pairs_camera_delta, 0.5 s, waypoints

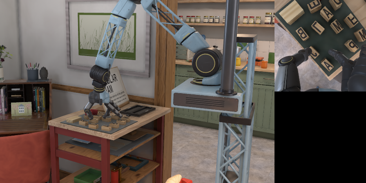R -222 138 1954, -9 83 55, 96 -6 27, 54, tips 0 -40 176, 30 125 157, 0 38 178, -30 123 158. Base. Camera 616, 1 -98 -21

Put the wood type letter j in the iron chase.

position x=-23 y=+4 z=-15 rotation rx=+19.1 ry=+35.7 rz=+6.5 grip=+1 thumb thumb_x=+0 thumb_y=+0 thumb_z=+0 index index_x=+0 index_y=+1 index_z=+0 middle middle_x=+0 middle_y=+0 middle_z=+0 ring ring_x=+0 ring_y=+2 ring_z=-1 | base forward=+0 left=+0 turn_left=+0.0
